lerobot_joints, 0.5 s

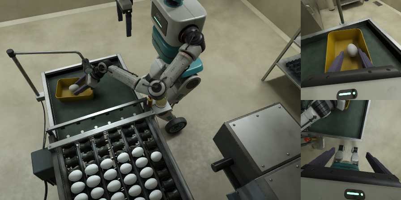R joints 124 16 -83 96 -55 102 -94, 337 -18 312, 0 0 -100, 0 -100 0, 128. L joints 65 28 -74 86 39 -56 46, 673 78 36, 67 -24 -70, -30 -95 3, 57. Torso joints 308. Camera 625 925 1047, -26 -51 -82, -92 39 5
{"right_j1.pos": 124.4, "right_j2.pos": 16.1, "right_j3.pos": -82.9, "right_j4.pos": 96.0, "right_j5.pos": -54.7, "right_j6.pos": 101.5, "right_j7.pos": -94.4, "right_grip.pos": 100, "left_j1.pos": 65.4, "left_j2.pos": 28.4, "left_j3.pos": -73.8, "left_j4.pos": 86.0, "left_j5.pos": 38.8, "left_j6.pos": -55.9, "left_j7.pos": 46.2, "left_grip.pos": 45, "t1.pos": 308.0}

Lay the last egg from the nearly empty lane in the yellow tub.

{"right_j1.pos": 124.4, "right_j2.pos": 16.1, "right_j3.pos": -82.9, "right_j4.pos": 96.0, "right_j5.pos": -54.7, "right_j6.pos": 101.5, "right_j7.pos": -94.3, "right_grip.pos": 100, "left_j1.pos": 67.4, "left_j2.pos": 37.0, "left_j3.pos": -70.5, "left_j4.pos": 104.5, "left_j5.pos": 41.7, "left_j6.pos": -67.3, "left_j7.pos": 50.6, "left_grip.pos": 45, "t1.pos": 308.0}
